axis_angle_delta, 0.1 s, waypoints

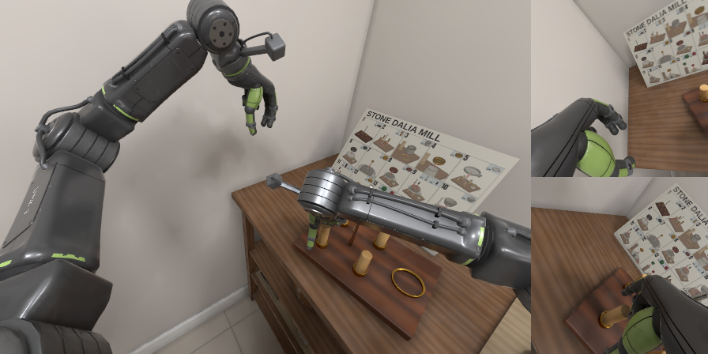R 490 95 100, -1 -1 -100, 100 -8 0, 67, tips 15 -9 124, 15 103 124, 6 43 75, -10 40 66, -21 39 59. L 525 280 324, 0 1 -100, -100 9 0, 40, tips 15 -19 124, 24 -74 125, 6 -74 125, -10 -40 66, -21 -39 59. Base. Head 28 36. Camera 101 44 524, 72 38 -58, 47 -89 0

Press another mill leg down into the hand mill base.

right position: 0.0 -0.1 -2.0; rotation: 0.64 -0.76 -0.15 0.3; gripper: 6.7; index: 0.0 0.0 0.0; middle: 0.0 -0.1 0.1; ring: 0.0 0.0 0.0; little: 0.1 0.0 -0.1
left position: 0.0 0.0 0.0; rotation: -0.09 -0.14 -0.99 0.6; gripper: 4.1; thumb: 0.0 0.0 0.0; index: 0.0 0.0 0.0; middle: 0.0 0.0 0.0; ring: 0.0 0.0 0.0; little: 0.0 0.0 0.0
base: 0.0 0.0 0.0
